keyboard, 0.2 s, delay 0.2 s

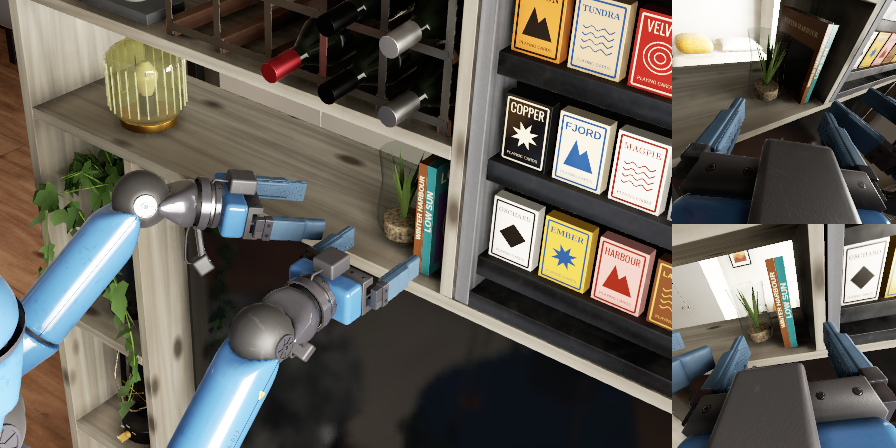R 69 801 1198, 63 0 78, 78 0 -63, 94. L -27 796 1296, 94 21 26, 26 -1 -96, 93. Camera 2144, 1 53 85, 100 -2 0

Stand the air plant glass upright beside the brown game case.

esc
